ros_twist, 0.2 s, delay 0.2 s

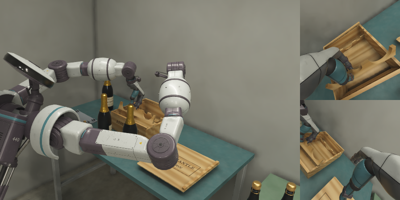R 615 -578 317, 0 0 -100, 100 0 0, 119, tips 21 -14 152, 30 130 154, 6 130 155. L 733 -255 176, -37 12 -92, -88 29 39, 7, tips 22 -45 153, 30 -72 154, 5 -73 154. Base. Camera -786 -1010 930, 85 36 -38, 40 -91 4

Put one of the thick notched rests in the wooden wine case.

right_twist: {linear: {x: 0.000, y: 0.000, z: 0.000}, angular: {x: 0.00, y: 0.00, z: 0.00}}
right_gripper: {position: 0.119}
right_thumb: {thumb_x: 0.000, thumb_y: 0.000, thumb_z: 0.000}
right_index: {index_x: 0.000, index_y: 0.000, index_z: 0.000}
right_middle: {middle_x: 0.000, middle_y: 0.000, middle_z: 0.000}
left_twist: {linear: {x: 0.002, y: -0.001, z: -0.009}, angular: {x: 0.00, y: 0.00, z: 0.00}}
left_gripper: {position: 0.000}
left_thumb: {thumb_x: 0.000, thumb_y: 0.000, thumb_z: 0.000}
left_index: {index_x: 0.000, index_y: 0.000, index_z: 0.000}
left_middle: {middle_x: 0.000, middle_y: 0.000, middle_z: 0.000}
cmd_vel: {linear: {x: 0.000, y: 0.000}, angular: {z: 0.00}}
